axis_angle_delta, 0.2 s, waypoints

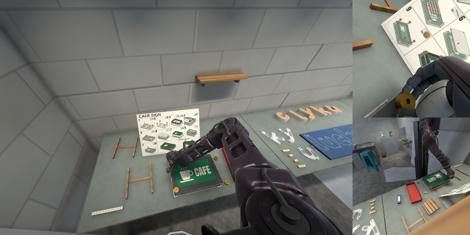R 474 -191 895, 0 0 -100, 100 7 0, 19, tips 13 23 104, 20 55 105, 5 54 105, -8 34 50, -17 34 45. Base. Head -28 42. Camera 125 -43 1608, 66 -34 -67, -47 -89 0

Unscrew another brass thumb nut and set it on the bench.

position: 0.0 0.2 0.0; rotation: 0.02 -0.01 1.00 29.5; gripper: 0.4; thumb: 0.0 1.3 -0.4; index: -0.1 -0.7 -0.2; middle: 0.0 -0.8 -0.3; ring: -0.1 0.0 -0.2; little: 0.0 -0.1 -0.1
base: 0.0 0.0 0.0
